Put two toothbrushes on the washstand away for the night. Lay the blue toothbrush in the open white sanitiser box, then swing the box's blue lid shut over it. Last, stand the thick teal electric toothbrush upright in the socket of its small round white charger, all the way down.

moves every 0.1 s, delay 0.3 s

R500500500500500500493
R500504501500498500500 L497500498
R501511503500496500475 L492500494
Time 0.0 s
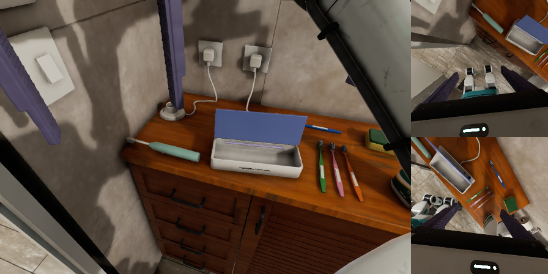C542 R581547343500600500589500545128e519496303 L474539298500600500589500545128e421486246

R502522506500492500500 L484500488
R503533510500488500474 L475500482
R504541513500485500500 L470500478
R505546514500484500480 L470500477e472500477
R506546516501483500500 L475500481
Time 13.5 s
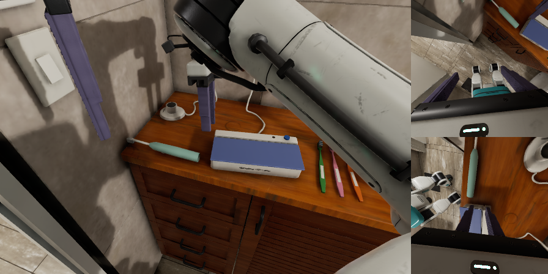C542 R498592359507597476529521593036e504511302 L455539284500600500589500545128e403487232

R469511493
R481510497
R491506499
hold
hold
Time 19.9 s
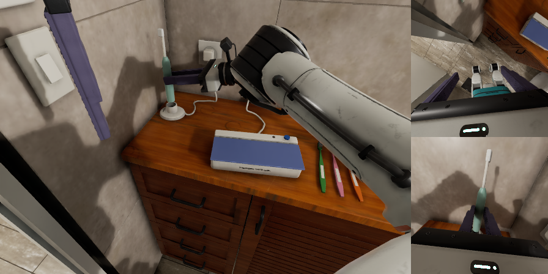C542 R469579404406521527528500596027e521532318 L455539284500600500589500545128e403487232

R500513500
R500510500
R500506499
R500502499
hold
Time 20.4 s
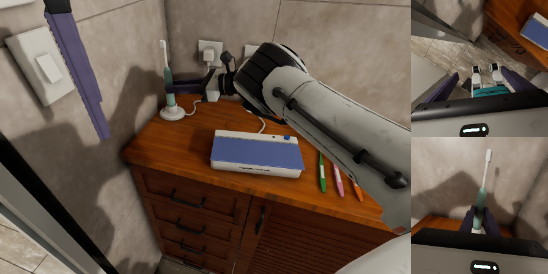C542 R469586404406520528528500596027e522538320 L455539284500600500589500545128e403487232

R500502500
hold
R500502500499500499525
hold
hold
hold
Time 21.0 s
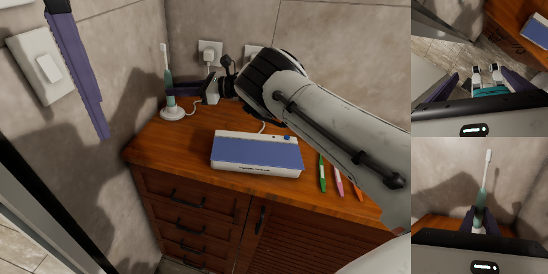C542 R469587404406519528528500596027e522539320 L455539284500600500589500545128e403487232

hold
hold
R501499500
R506498498
R513497496
R523492494
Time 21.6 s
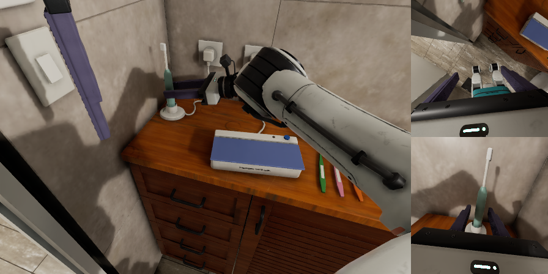C542 R469588404406520528528500596052e522539320 L455539284500600500589500545128e403487232

R531487491
R533481491
R530480491
R523483493
R514489496
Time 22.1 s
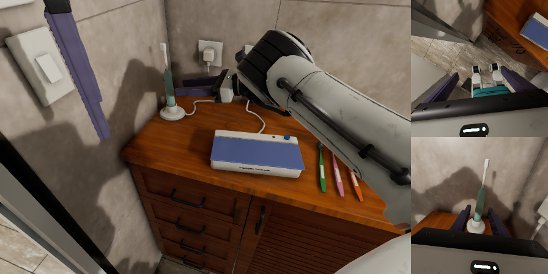C542 R480583400406520528529500596052e523533320 L455539284500600500589500545128e403487232

R506494499
R502498500
hold
hold
hold
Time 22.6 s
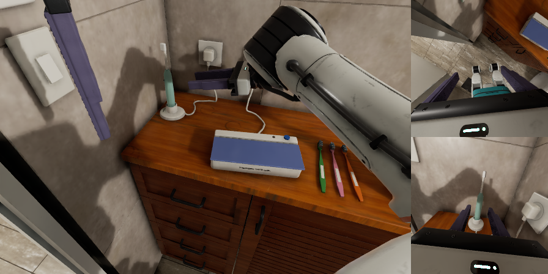C542 R489577398406520528528500596052e525526320 L455539284500600500589500545128e403487232

hold
hold
hold
hold
hold
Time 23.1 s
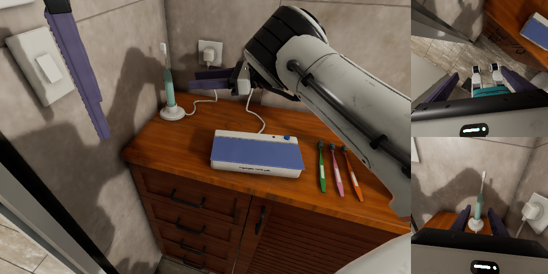C542 R489577398406520528528500596052e525526320 L455539284500600500589500545128e403487232

hold
hold
hold
hold
hold
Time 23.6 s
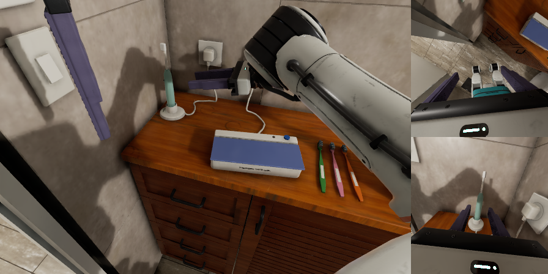C542 R489577398406520528528500596052e525526320 L455539284500600500589500545128e403487232

done
